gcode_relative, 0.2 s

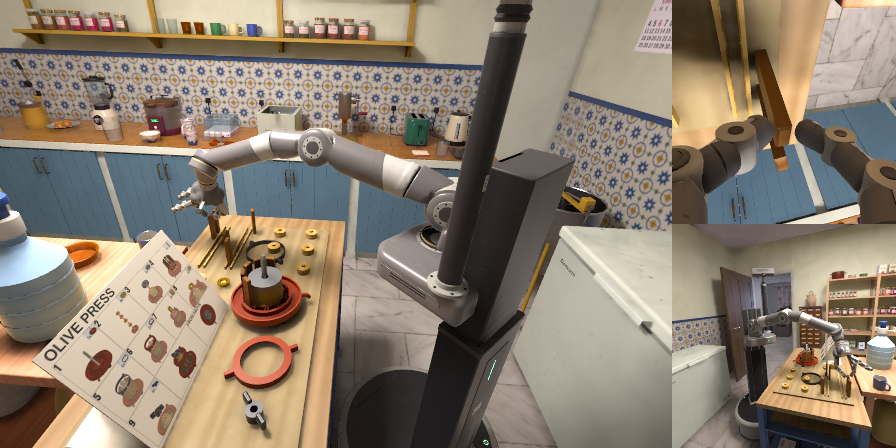R 840 365 130, 47 -9 -88, 64 72 27, 16, tips 0 -20 176, 30 123 159, 0 19 178, -30 124 157. Base. Camera -355 738 758, 66 -56 -49, -63 -77 3

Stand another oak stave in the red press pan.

G91 G1 X0.3 Y0.2 Z-4.5 A0.0 B0.0 C0.0 S7.4
M100 (thumb) 0.0 3.4 0.0
M100 (middle) 0.0 -3.8 0.0
